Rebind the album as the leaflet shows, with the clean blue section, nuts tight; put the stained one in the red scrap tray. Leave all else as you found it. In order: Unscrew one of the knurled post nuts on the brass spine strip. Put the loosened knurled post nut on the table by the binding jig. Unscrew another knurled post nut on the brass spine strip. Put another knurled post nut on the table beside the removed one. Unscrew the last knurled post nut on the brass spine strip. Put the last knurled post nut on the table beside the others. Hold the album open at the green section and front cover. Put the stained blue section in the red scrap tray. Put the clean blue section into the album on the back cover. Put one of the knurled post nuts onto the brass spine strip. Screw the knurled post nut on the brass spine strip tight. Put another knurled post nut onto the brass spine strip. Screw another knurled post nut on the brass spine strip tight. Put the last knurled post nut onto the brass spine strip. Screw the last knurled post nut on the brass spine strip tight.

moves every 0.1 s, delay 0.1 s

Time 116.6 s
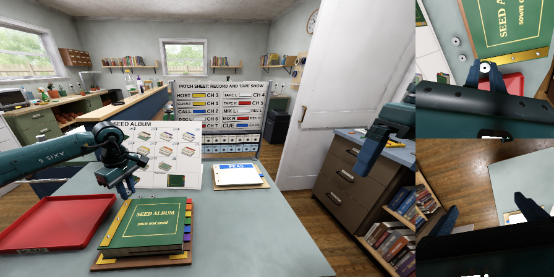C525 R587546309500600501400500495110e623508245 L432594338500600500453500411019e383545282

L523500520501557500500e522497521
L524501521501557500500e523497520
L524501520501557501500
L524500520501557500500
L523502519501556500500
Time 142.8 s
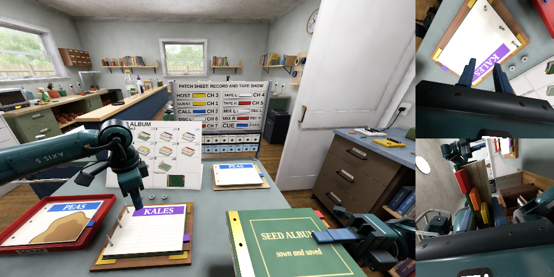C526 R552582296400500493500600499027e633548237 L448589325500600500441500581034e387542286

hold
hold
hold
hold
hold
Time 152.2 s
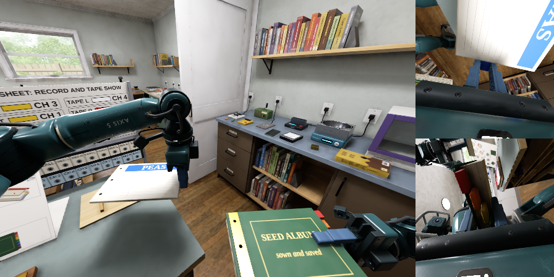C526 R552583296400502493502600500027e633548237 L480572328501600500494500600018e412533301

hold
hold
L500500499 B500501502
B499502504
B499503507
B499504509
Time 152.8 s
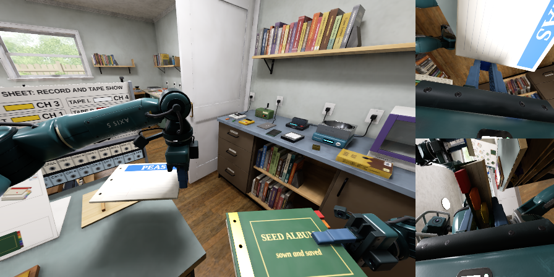C526 R552583296400502493502600500027e633548237 L480572328500600500494500600018e412533301

B499504511
B499505512
B498506514
B498507515
B498507516
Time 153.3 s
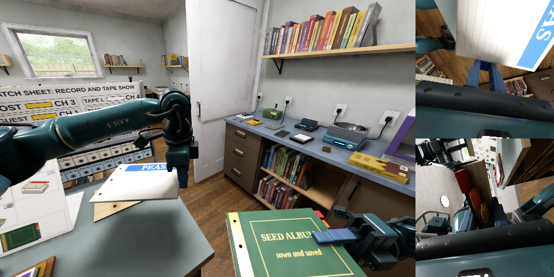C526 R552583296400502493502600500027e633548237 L480572328500600500494500600018e412533301

B498507516
B498507517
B498507518
B498507517
L500499500 B498507517
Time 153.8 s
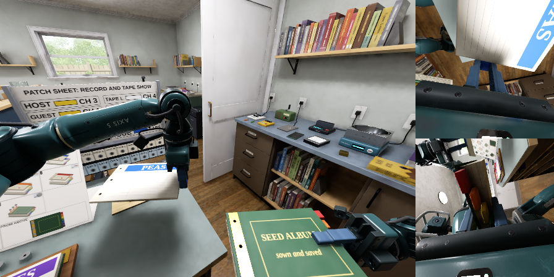C526 R552583296400502493502600500027e634548237 L480572328500600500494500600018e412533301

B498507516
B498506515
B498505513
B498505511
B499504510
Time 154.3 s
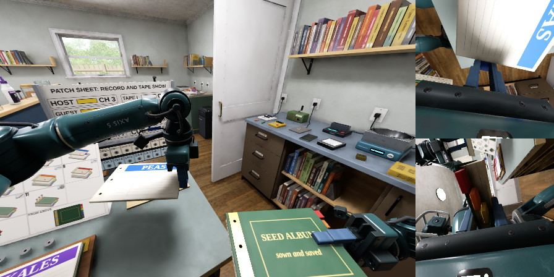C526 R552583296400502493502600500027e634548237 L480572328500600500494500600018e413533302

B499503508
B499502506
hold
hold
B500501502
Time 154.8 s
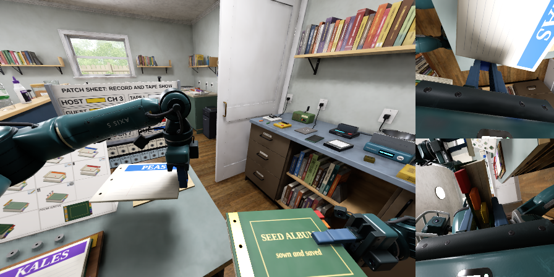C525 R552583296400502493502600500027e634548237 L480572328500600500494500600018e412533301

B500502504
B500503506
B499504508
B499505511
B498505512
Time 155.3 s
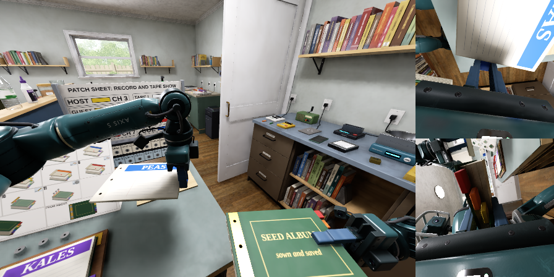C526 R552583296400502493502600500027e633548237 L480572328500600500494500600018e412533301

B498506514
B498506515
B498507516
B498507517
B498507517
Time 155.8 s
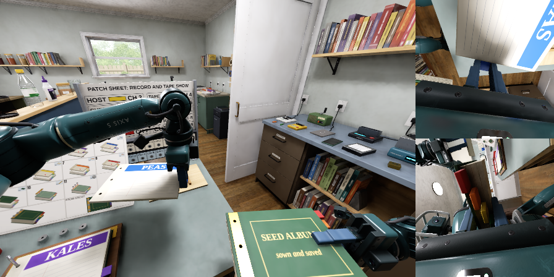C526 R552583296400502493502600500027e633548237 L480572328500600500494500600018e412533301

B498507518
B498507517
B498507517
B498507515
B498506514
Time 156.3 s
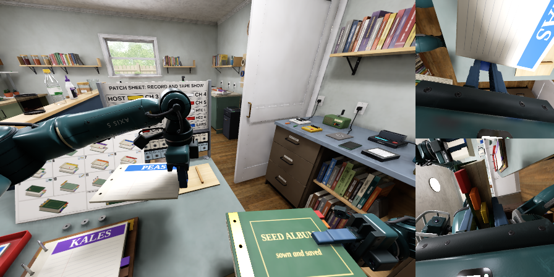C526 R552583296400502493502600500027e634548236 L480572328500600500494500600018e413533302

B498506513
B499505512
B499504509
B499503507
B499502505
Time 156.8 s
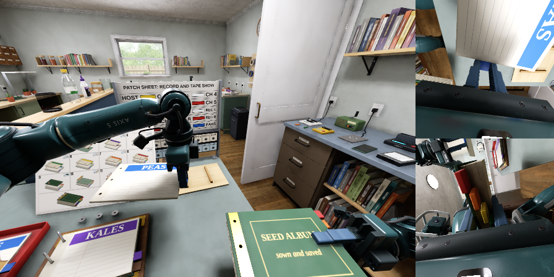C526 R552583296400502493502600500027e633548237 L480572328500600500494500600018e412533301

hold
B500500501
B500501502
B500502505
B499503507
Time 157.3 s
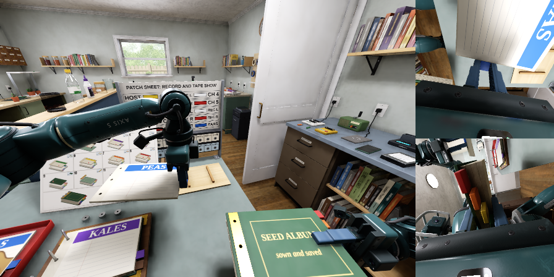C526 R552583296400502493502600500027e633548237 L480572328500600500494500600018e412533301

B499504509
B499505511
B498505513
B498506514
B498507516
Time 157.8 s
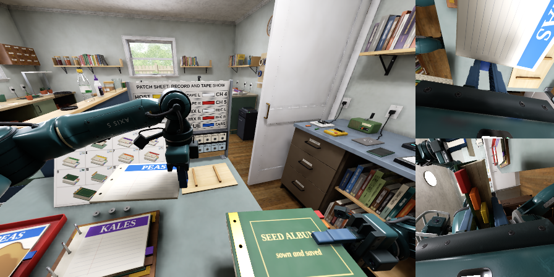C526 R552583296400502493502600500027e633548237 L480572328500600500494500600018e412533301

B498507517
B498507517
B498507517
B498507517
B498507517
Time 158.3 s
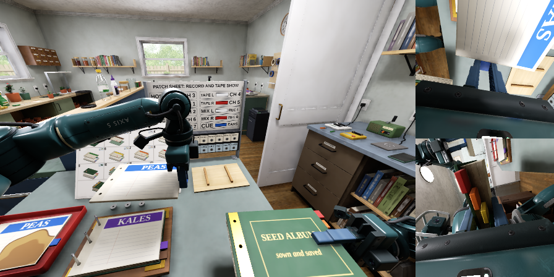C526 R552583296400502493502600500027e633548237 L480572328500600500494500600018e412533301

B498507516
B498507516
B498506514
B498505513
B499504511
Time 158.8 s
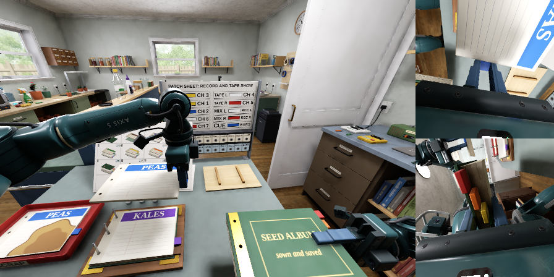C526 R552583296400502493502600500027e634548237 L480572328500600500494500600018e412533301

B499504509
B499503506
B499502504
hold
B500501503
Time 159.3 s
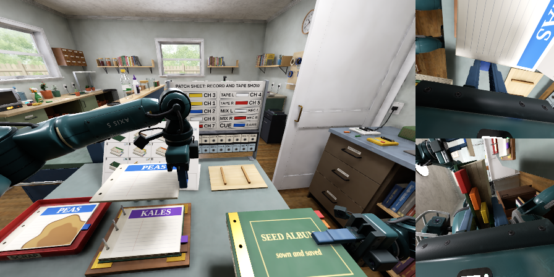C525 R552583296400502493502600500027e633548237 L480572328500600500494500600018e412533301

B500502505
B500503506
hold
hold
hold
